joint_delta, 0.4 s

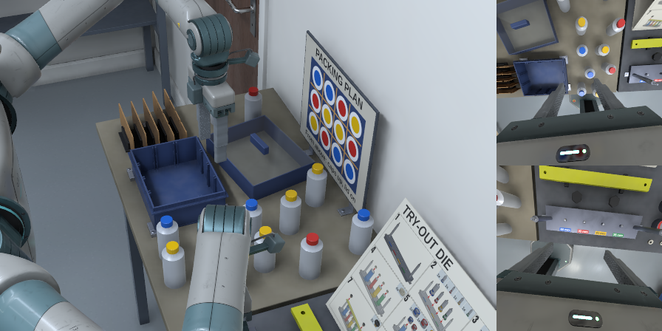R joints 113 66 -106 136 100 -87 69, 417 -316 215, 0 0 -100, 0 -100 0, 128. L joints 111 33 -96 115 -72 88 -92, 515 117 285, 0 0 -100, 13 -99 0, 73. Torso joints 765. Base. Camera 210 -1056 1228, 24 73 -64, 95 -30 1

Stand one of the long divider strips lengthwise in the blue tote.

R500500500500499500500500 L498647452555462492611446 B500500500
